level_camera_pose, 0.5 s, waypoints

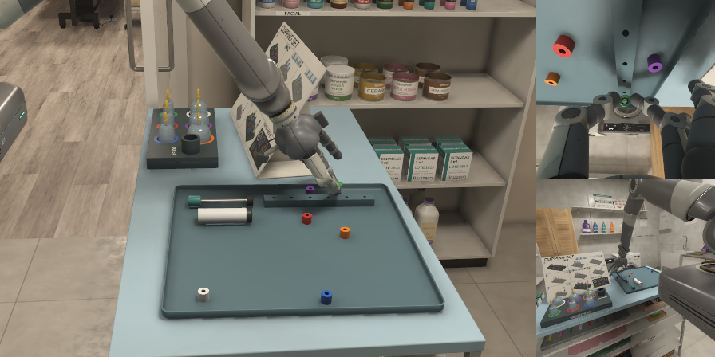R 156 644 1229, 57 82 4, -6 -1 100, 14, tips 0 -20 176, 30 102 173, 0 17 178, -30 102 173. Base. Camera 703, 1 46 89, 100 -3 0
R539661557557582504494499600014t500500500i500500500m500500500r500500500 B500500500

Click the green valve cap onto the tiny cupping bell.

R522663556557582501500499600000t500509497i500494503m500486495r500494503
